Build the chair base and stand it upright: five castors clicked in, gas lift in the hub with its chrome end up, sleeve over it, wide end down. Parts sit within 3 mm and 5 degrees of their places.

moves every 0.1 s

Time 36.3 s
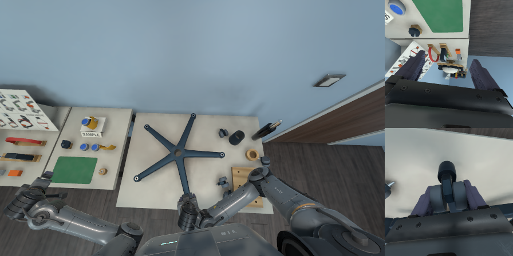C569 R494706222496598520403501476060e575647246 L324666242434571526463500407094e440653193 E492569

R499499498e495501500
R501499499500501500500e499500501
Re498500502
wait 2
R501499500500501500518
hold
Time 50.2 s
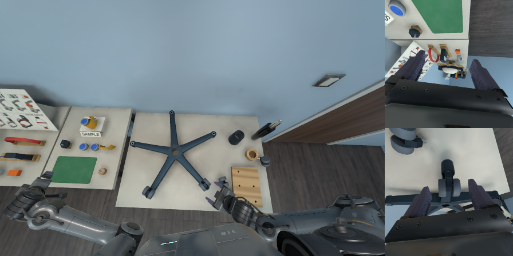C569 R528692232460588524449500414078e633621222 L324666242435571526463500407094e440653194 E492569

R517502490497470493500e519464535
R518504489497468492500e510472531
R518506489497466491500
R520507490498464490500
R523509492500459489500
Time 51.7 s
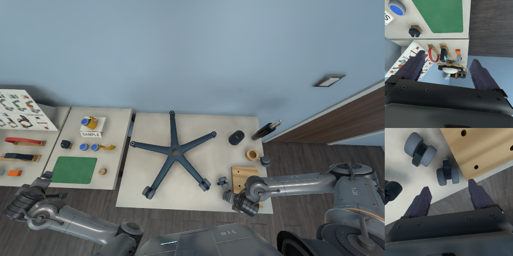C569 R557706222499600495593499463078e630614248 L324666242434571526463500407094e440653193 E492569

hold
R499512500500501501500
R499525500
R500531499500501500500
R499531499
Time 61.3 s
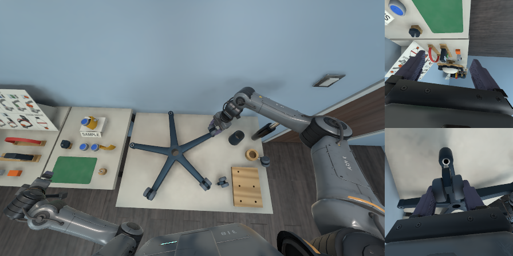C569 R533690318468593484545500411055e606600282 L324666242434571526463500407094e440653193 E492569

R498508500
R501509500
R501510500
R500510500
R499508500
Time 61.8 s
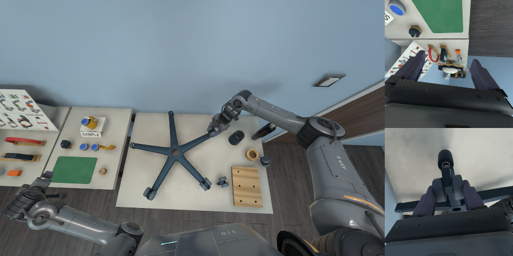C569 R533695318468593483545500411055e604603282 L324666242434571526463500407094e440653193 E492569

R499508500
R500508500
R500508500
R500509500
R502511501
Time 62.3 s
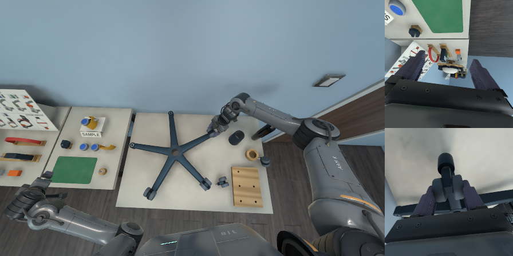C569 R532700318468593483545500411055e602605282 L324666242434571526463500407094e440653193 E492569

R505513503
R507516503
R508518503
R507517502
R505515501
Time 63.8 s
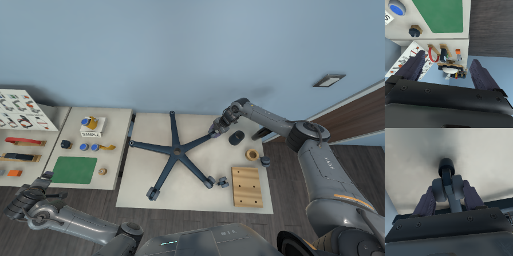C569 R536710320467593485545501411055e599609281 L324666242434571526463500407094e440653193 E492569

R500483482498506500500
R501478470498510502500
R504480459498515502500e543494474
R506487450497519502500e543495468
R506494446497520503500e540497463
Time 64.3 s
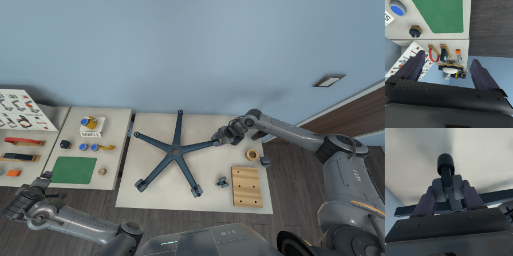C569 R539700301461592494516501401055e619606269 L324666242435571526463500407094e440653194 E492569

R503498444498519504500e535497462
R499500444499519504500e529497463
R494500445499519503500e522498467
R490500446500519503500e516500471
R485500447500519504500
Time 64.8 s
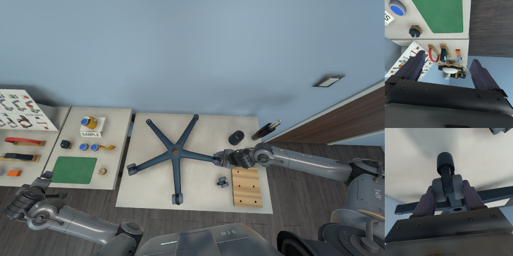C569 R538700273458590512475502403055e635605249 L324666242435571526463500407094e440653193 E492569

R482500449500520504500
R478499452500519504500
R474499455501519504500
R472500460501517503500e486536469
R472500465500516503500e479542460
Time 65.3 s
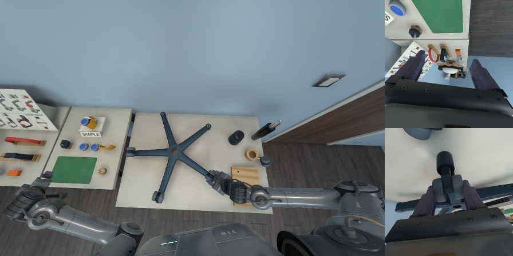C569 R527700249462587530440501420055e633618234 L324666242435571526463500407094e440653194 E492569

R471500468500516503500e471546448
R469500469501516503500e459548439
R468500471502516502500e450543443
R471500476501514501500e451532455
R476500483501511501500e461521469
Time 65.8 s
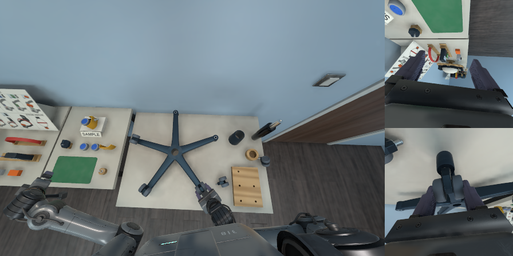C569 R513700233470586542418500442055e611640204 L324666241434571526463500407094e440653194 E492569

R485500492501505501500
hold
hold
hold
hold
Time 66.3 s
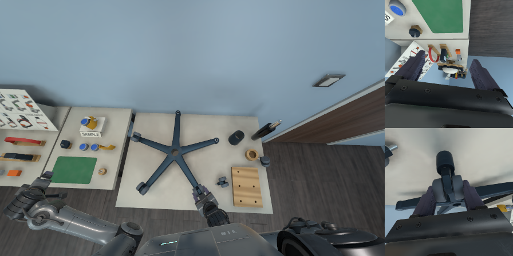C569 R511700232471585543416500445055e605643200 L324666242435571526463500407094e440653193 E492569

R499500500500500500500
hold
hold
hold
R500500500500500500500
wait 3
R500500500500500500523
hold
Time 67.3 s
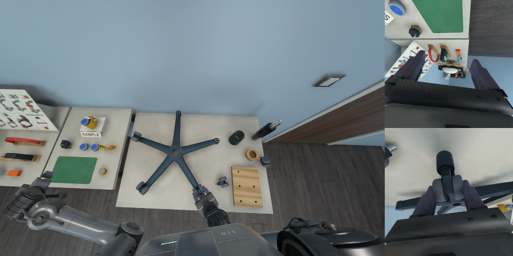C569 R511700231471585543416499446055e605643200 L324666242434571526463500407094e440653193 E492569

hold
hold
hold
hold
hold
R502493497501498500500e502497490
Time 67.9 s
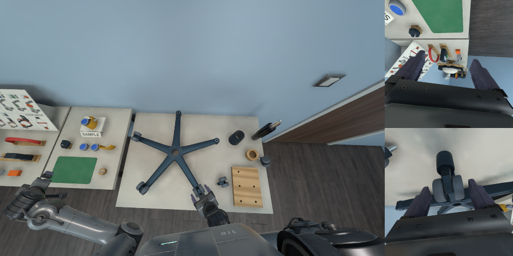C569 R511700231471585543416499446078e605643200 L324666242434571526463500407094e440653193 E492569

R506481492e504491474
R518473488501498499500e513481462
R533469488502497498500e526469460
R547479495504494495500e542461477
R557495506507491493500e553458509
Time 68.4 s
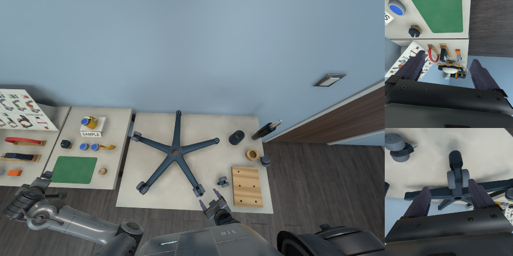C569 R524687227472585544420504440078e617630184 L324666242435571526463500407094e440653194 E492569

R559506515509489491500e555459533
R559510518510487489500e548459540
R559512518511485488500e540458539
R559513517512484487500e534458536
R558512517512483487500
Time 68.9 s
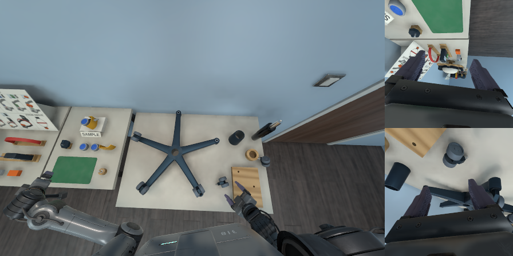C569 R557693236476581554442533425078e642607204 L324666242435571526463500407094e440653193 E492569

R558512517513482486500
R558512518513482486500
R558512517513482486500
R558512517513483486500
R558512517512483486500
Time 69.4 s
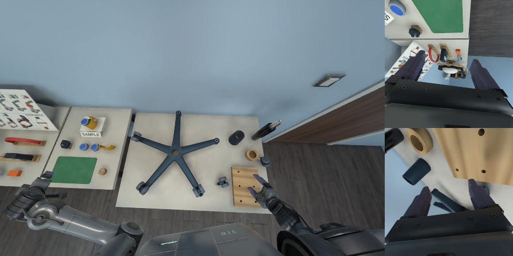C569 R589699246476572565481562424078e649591215 L324666242435571526463500407094e440653193 E492569

R557511517511484487500
R558511517511485488500
R557512517510487489500
R555513517509489490500
R545514517507491492500
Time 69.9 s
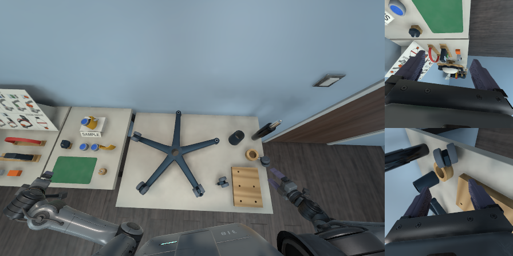C569 R621706256471564571516577438078e649589217 L324666242435571526463500407094e440653193 E492569

R530514517504494495500
R516510512502498497500
R506504505
hold
hold
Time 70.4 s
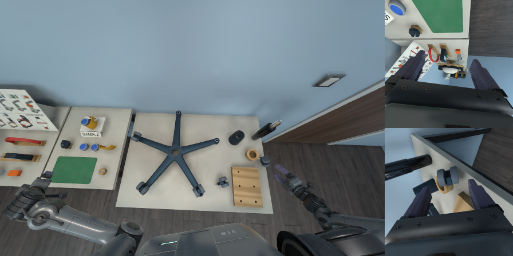C569 R629710261471562573523578442078e648592217 L324666242434571526463500407094e440653193 E492569

R499502502499499500493
R495507511498498499500
R491514520497497499500
R489519525497497499500
R489521525498498499500
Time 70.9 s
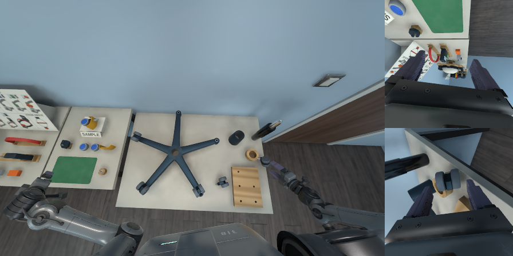C569 R626716268469565569526576440071e647595218 L324666242434571526463500407094e440653193 E492569

R491517520
R493513513
R497507506
hold
hold
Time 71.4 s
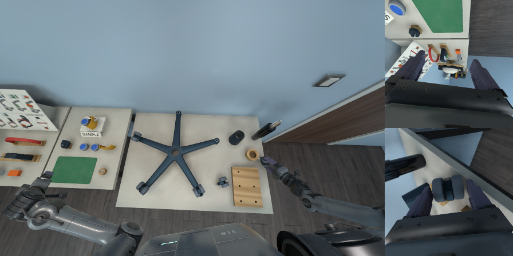C569 R623721274469566568527575440071e645601218 L324666242434571526463500407094e440653193 E492569

hold
R500500500500499500460
R500500500500499500460
R500500500500500500460
hold
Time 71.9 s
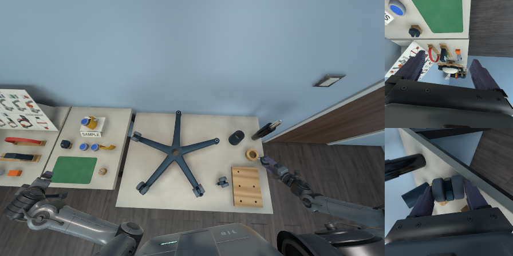C569 R623721274468566568528575440056e645600219 L324666242435571526463500407094e440653193 E492569

R500500500500500500460
R500500500500500500490
R500498500500500500490
R500488500500500500490
R498476500500501501500
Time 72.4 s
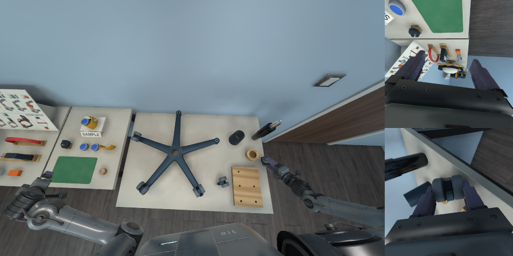C569 R623718274469566568527575440055e646598219 L324666242434571526463500407094e440653193 E492569

R487465500497502504500
R472460499493504509500
R455469498488506514500
R441481497484508518500
R434489497480507521500
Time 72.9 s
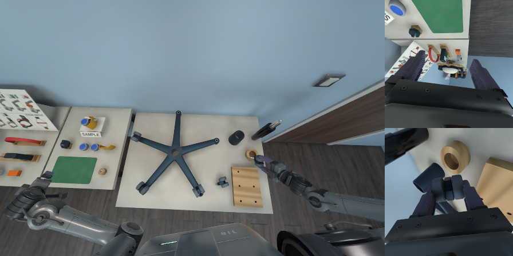C569 R601702273460571558503564423055e650581225 L324666242434571526463500407094e440653193 E492569

R433492495478504522500
R433493495476501521500
R433493494474498520500
R433493493473494517500
R433494492473491512500
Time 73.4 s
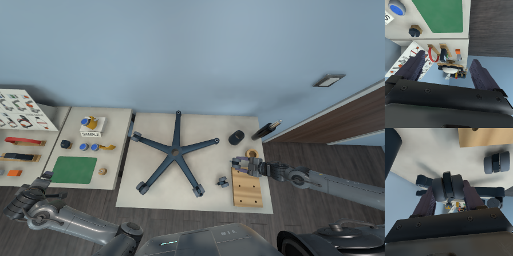C569 R564699269434572521490519402055e649586228 L324666242434571526463500407094e440653193 E492569

R434494492475487506500e484543517
R436494492478483500500
R438494492481481492500
R439495492485481485500
R443494496492482479500
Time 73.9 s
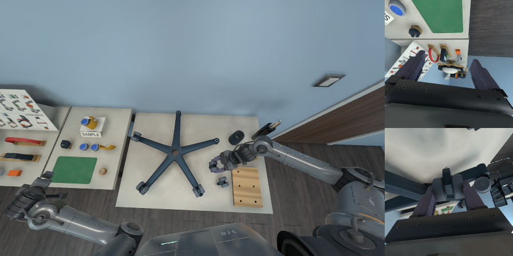C569 R530696264445579474520482404055e632614244 L324666242434571526463500407094e440653193 E492569

R448493500497483476500
R463492508502487477500
R478490517505491479500e440500553
R488490520506494481500e450477556
R494490525507495482500e454458558
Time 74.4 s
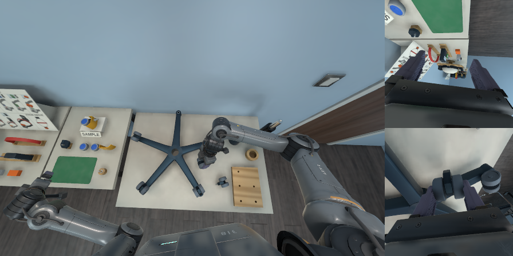C569 R515691271486595473530478407055e598619274 L324666242434571526463500407094e440653193 E492569

R509490536511495479500e455442555
R524491546514495476500e456436546
R534492554517497475500e457439534
R538492557519499476500e457444524
R532497549517499481500e463459514
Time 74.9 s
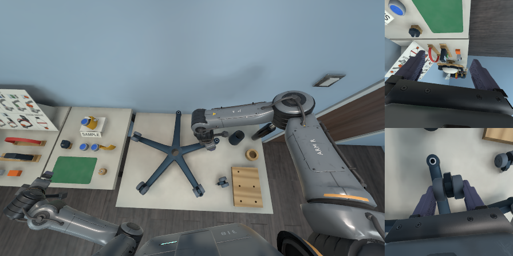C569 R530686298529596503528494404055e575588296 L324666242434571526463500407094e440653193 E492569

R522504536512499487500e470477506
R512505519507500493500e483489502
R504502506e493495501
hold
R500500499
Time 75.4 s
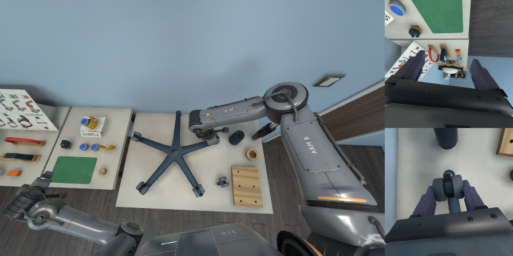C569 R535688305537592511528500404055e566581298 L324666242435571526463500407094e440653193 E492569

hold
hold
R500500500498500505500e511493501
R500500500496499512500
R501499500495499516500
R501498500494500517500
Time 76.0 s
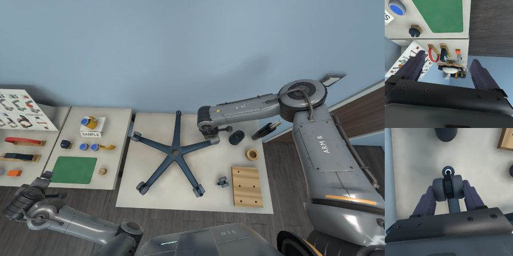C569 R535688305523597507529500404055e577578298 L324666242435571526463500407094e440653194 E492569

R500499500496500513500
hold
hold
hold
R512501504e509496498
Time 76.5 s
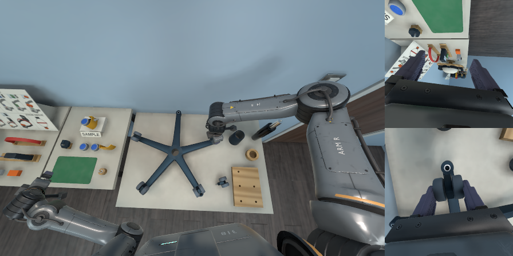C569 R535688305512599503529499404055e587578296 L324666242434571526463500407094e440653194 E492569

R523503507501500500500e517494496
R518505506e514500496
R506507502e505505498
R499509500e498505500
R499510500e498506500
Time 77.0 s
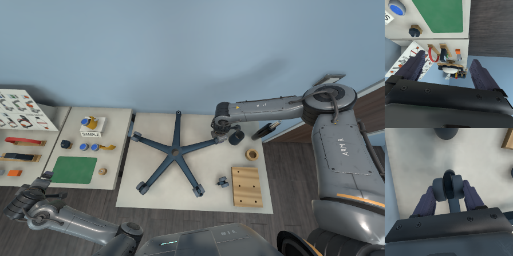C569 R541691307512599504529500404055e591578295 L324666242434571526463500407094e440653193 E492569

R500509500e498505500
R499508500e498505500
R494509498e493507501
R489510497e489507502
R490510497e489506502
